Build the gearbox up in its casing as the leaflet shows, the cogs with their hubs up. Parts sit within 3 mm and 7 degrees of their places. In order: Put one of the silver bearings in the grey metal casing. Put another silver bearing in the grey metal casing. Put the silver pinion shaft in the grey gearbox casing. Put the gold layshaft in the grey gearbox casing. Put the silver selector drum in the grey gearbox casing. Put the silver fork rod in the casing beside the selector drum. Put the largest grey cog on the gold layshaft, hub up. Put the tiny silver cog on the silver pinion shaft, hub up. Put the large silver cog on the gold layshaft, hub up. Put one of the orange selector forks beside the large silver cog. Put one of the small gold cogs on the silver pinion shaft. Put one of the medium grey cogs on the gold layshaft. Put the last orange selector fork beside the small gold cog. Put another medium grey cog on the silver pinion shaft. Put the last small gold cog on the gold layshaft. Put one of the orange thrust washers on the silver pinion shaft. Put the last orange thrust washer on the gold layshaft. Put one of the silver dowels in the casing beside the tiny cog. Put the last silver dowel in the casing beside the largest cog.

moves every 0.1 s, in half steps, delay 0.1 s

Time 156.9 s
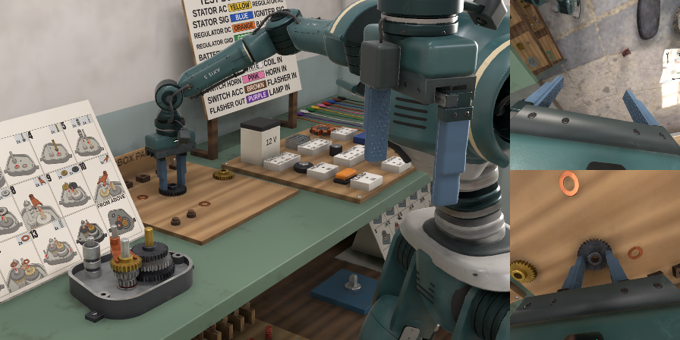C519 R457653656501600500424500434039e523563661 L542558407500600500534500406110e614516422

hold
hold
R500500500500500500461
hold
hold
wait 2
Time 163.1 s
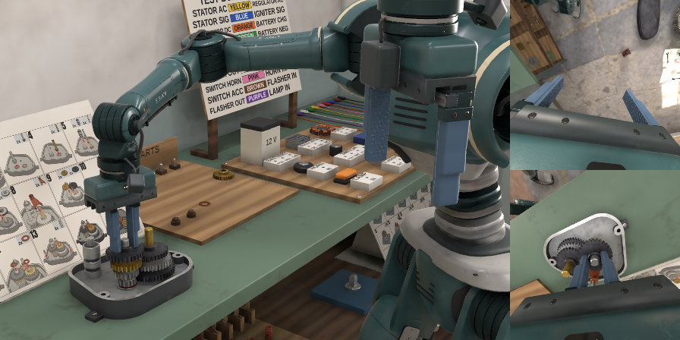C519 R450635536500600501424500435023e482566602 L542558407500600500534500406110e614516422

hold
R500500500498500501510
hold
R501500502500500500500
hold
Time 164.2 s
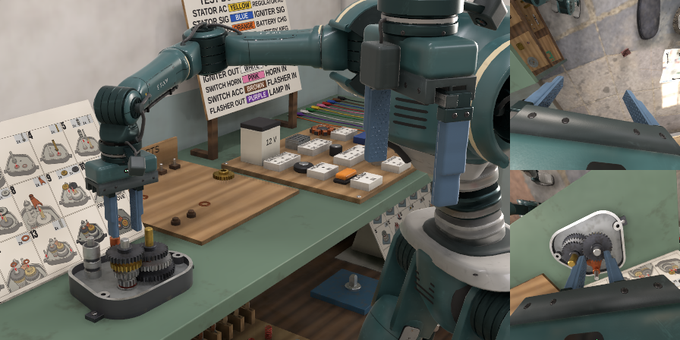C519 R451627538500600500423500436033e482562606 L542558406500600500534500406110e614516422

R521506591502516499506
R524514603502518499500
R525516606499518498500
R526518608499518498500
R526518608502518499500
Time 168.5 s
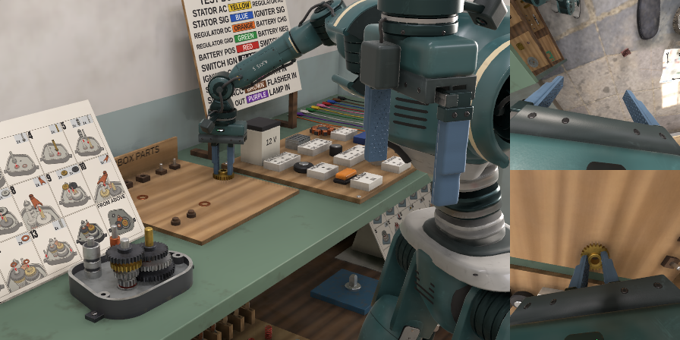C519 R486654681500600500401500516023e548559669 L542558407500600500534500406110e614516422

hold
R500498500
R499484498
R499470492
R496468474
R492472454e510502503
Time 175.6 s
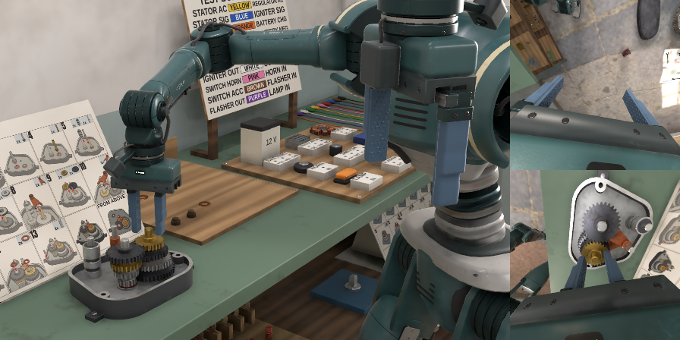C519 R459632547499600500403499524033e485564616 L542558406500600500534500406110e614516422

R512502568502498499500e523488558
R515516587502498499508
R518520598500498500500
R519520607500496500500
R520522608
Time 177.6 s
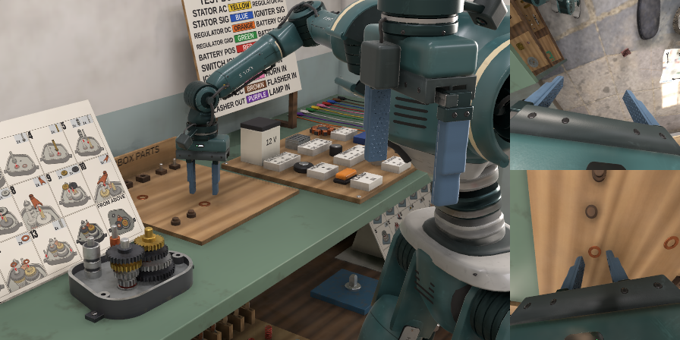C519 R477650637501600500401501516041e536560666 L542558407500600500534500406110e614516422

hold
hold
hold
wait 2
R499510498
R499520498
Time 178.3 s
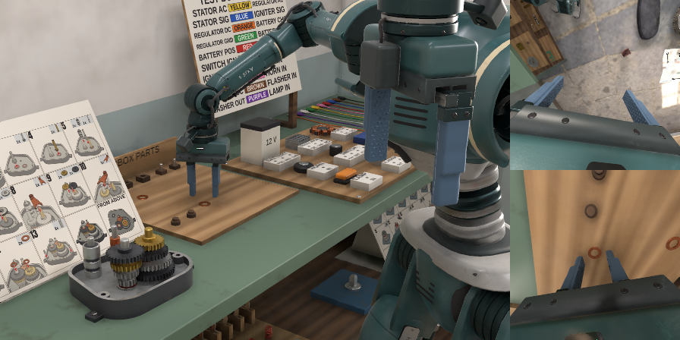C519 R477651637501600500401500516041e535560666 L542558407500600500534500406110e614516422

R500522500
R500518500
R499512498
R502508499
R500506500
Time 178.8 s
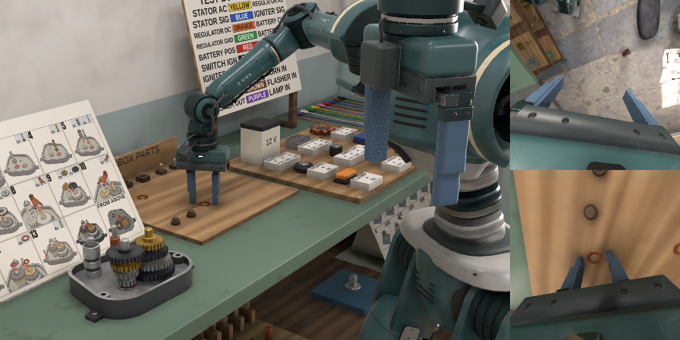C519 R477655637501600500401500516041e533561665 L542558407500600500534500406110e614516422

R500502500
hold
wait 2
R500502500500500500460
hold
hold
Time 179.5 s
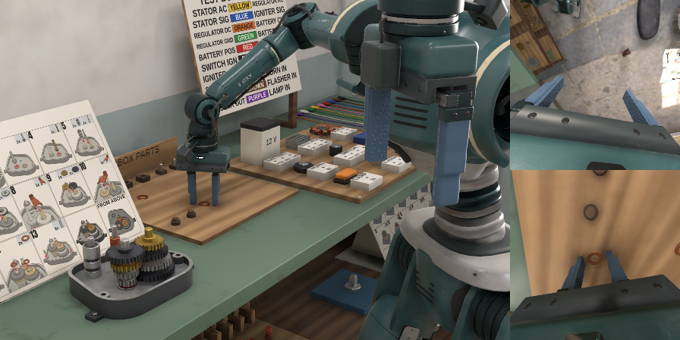C519 R477656637500600501401500516034e533561665 L542558407500600500534500406110e614516422

hold
hold
hold
R500492500
R500478496
R498466484
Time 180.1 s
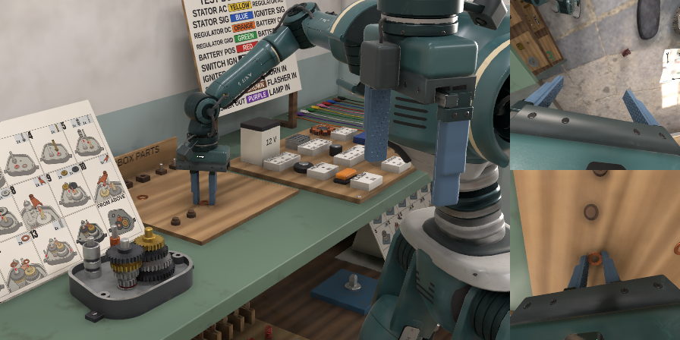C519 R477655637500600501401500516025e533561665 L542558407500600500534500406110e614516422

R498464462
R495466439
R493464417
R492464404
R492464398
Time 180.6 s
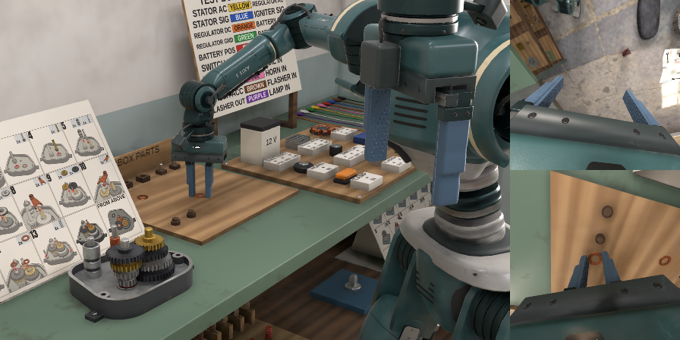C519 R476645621500600501401500516025e530561664 L542558407500600500534500406110e614516422

R489466397
R487468397e429502463
R483468399e426494454
R478468397e425496446
R479474399
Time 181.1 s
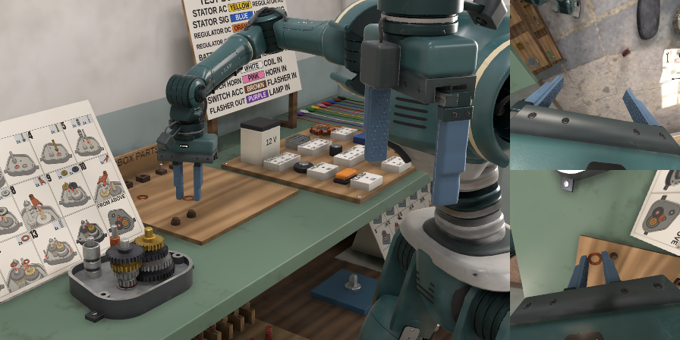C519 R472636593500600501401500516025e513562655 L542558407500600500534500406110e614516422

R475476398
R470476398
R466478399
R463480396
R461484402e449494409
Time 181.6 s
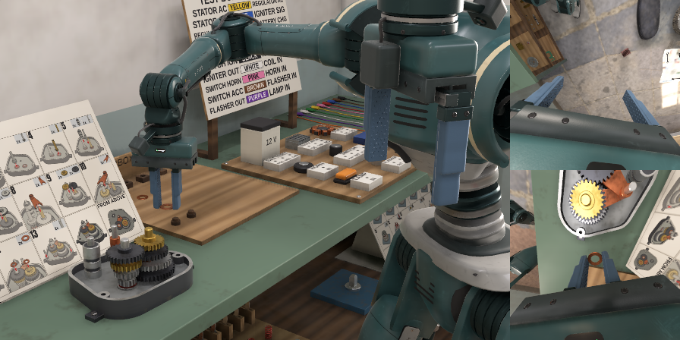C519 R464629566501600501401500516025e494562635 L542558407500600500534500406110e614516422

R461486402e457494407
R458486405e462494405
R462490416
R469494433
R479502452
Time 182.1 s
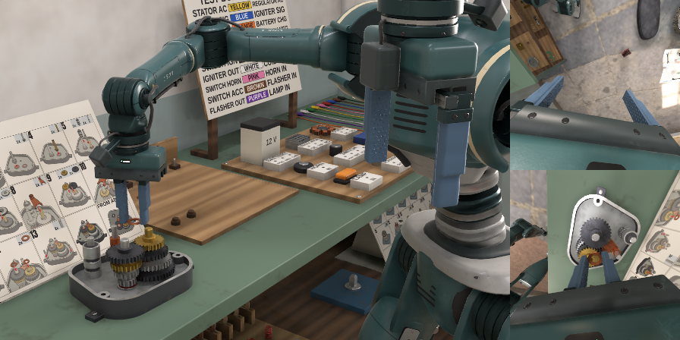C519 R454626543501600501401500516025e483561610 L542558406500600500534500406110e614517422

R487514473
R493516488
R497514497
R500508500
hold
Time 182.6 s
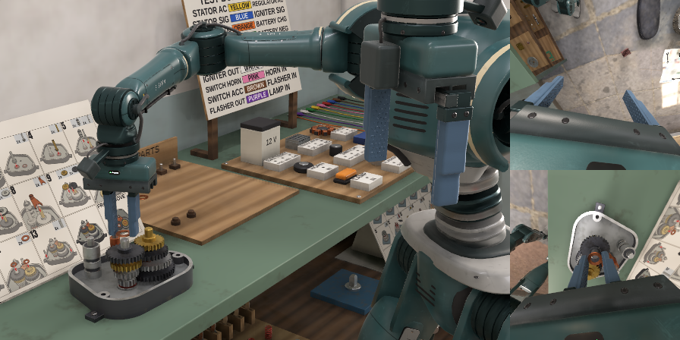C519 R450628535500600501401500516025e481563602 L542558407500600500534500406110e614517422

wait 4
R500502500
R500504500
R499506498
R499506498
R500506500
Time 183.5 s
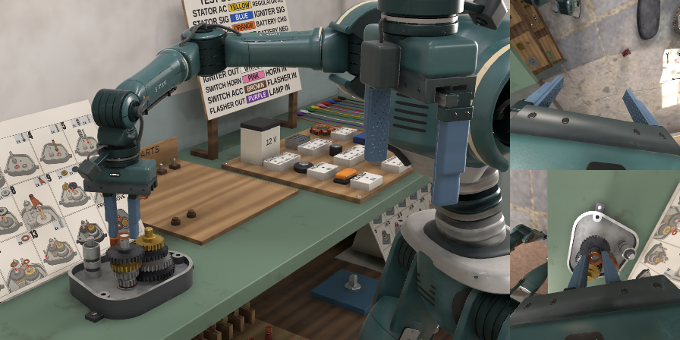C519 R450630535500600501401500516025e481563602 L542558407500600500534500406110e614517422

R500504500
R500504500
R500504500
R500504500
R500504500
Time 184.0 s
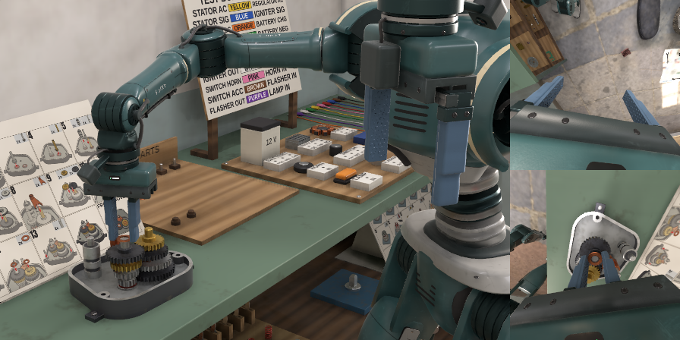C519 R450631535500600501401500516025e481564602 L542558407500600500534500406110e614517422

R500506500
R500506500
R500508500
R500508500
R500508500
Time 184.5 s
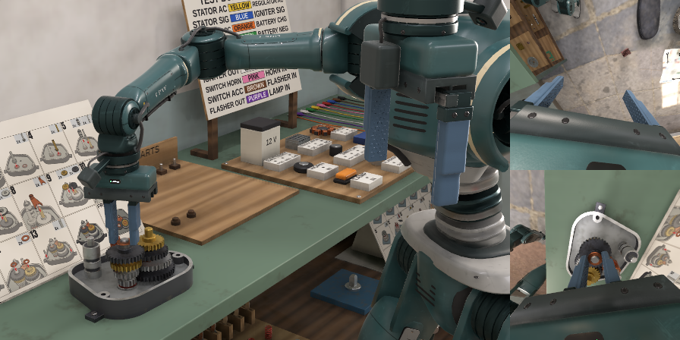C519 R450632535500600501401500516025e481565601 L542558407500600500534500406110e614517422

R500510500
R500508500
hold
hold
R500502500500500500510
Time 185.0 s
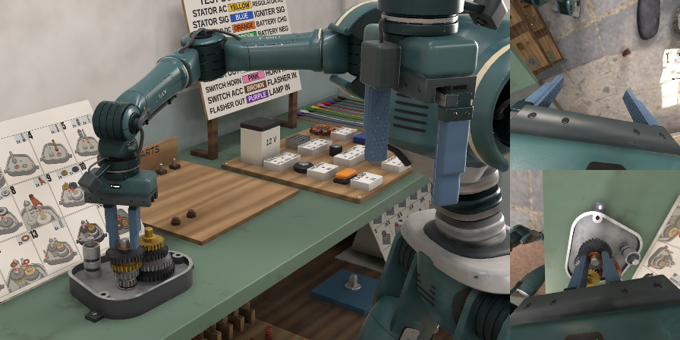C519 R450634535500600501401500516025e481565601 L542558407500600500534500406110e614517422

hold
hold
hold
R500490500
R500474500
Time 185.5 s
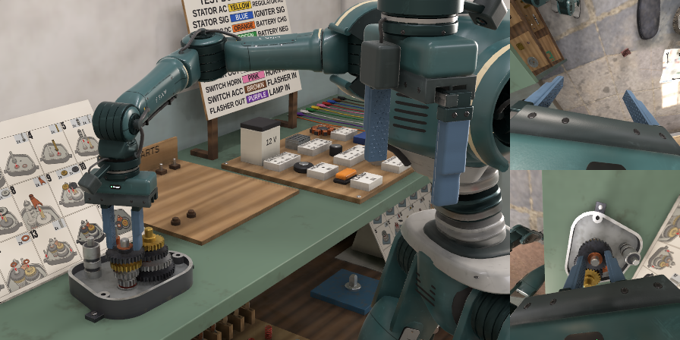C519 R450635535500600501401500516035e481566601 L542558407500600500534500406110e614517422

R501458513
R501448534
R501456558
R502480577
R503496594500500500506
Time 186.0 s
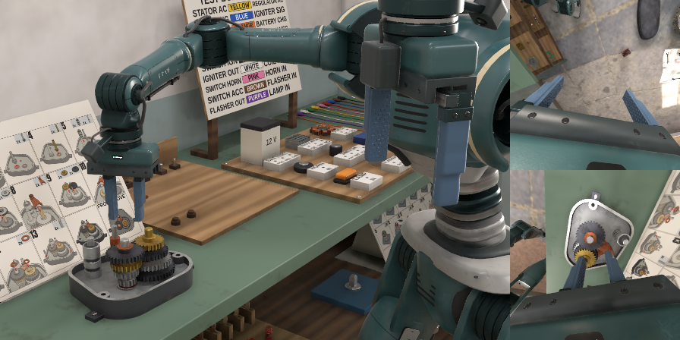C519 R451624544500600501401500516035e482561609 L542558406500600500534500406110e614517422

R503502604
R502502609
R504502606
R504502606
R504502608
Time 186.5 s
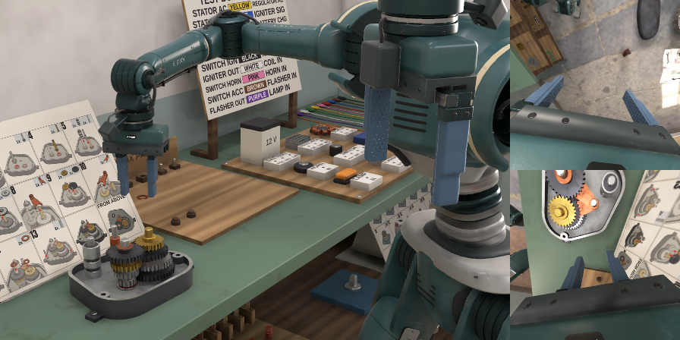C519 R452624570500600500401500516041e492561632 L542558407500600500534500406110e614517422

R505502610e553496567
R502502609e552496561
R499502606e554500554
R495504607e550504545
R489504608e545502538
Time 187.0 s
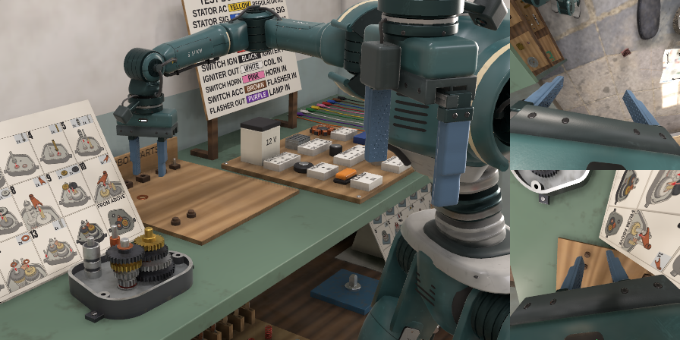C519 R452625602500600500401500516041e506561650 L542558406500600500534500406110e614517422

R483506608e536502526
R477506604e526502517
R470508604e515502511
R466514599e503502503
R465526596e494504496
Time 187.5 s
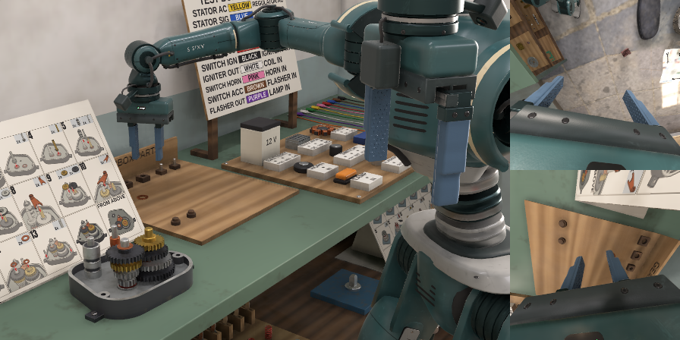C519 R447627631500600500401500516041e515561657 L542558407500600500534500406110e614517422

R468546577
R477572555
R486580529
R494572511
R500554500
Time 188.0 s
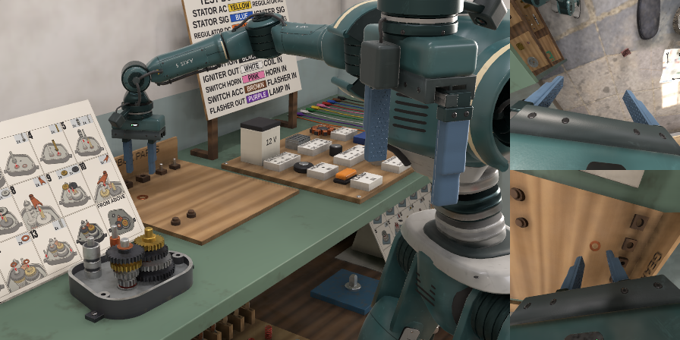C519 R440642647501600500401501516041e512564654 L542558407500600500534500406110e614517422

R502538499
R500524500500500500500
R499516498
R499508498
hold
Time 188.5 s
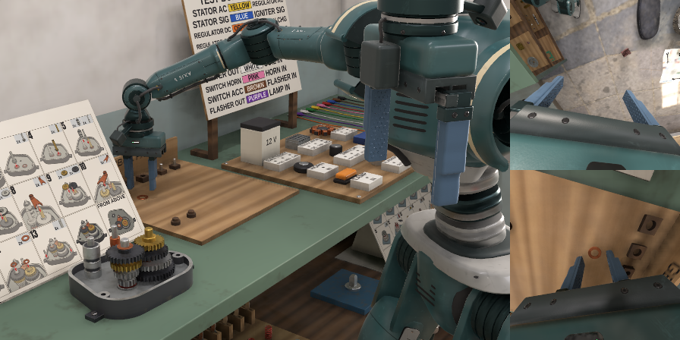C519 R440650647500600500401500516041e509567652 L542558407500600500534500406110e614517422

R500500500
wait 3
R502510499
R502520499
R499522498
R500518500
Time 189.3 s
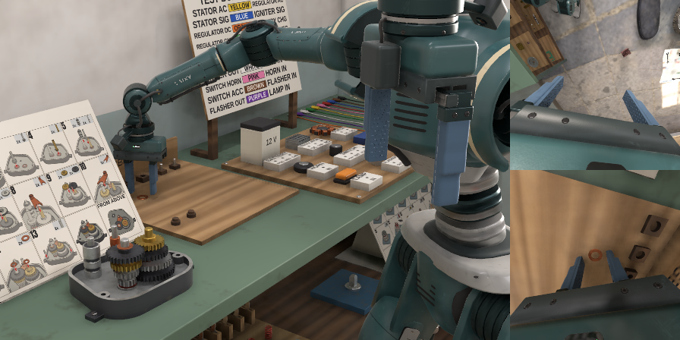C519 R441653646500600500401500516041e509568651 L542558407500600500534500406110e614517422

R500514500
R500508500
R499504498
R500502500
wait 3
R500502500500498500460
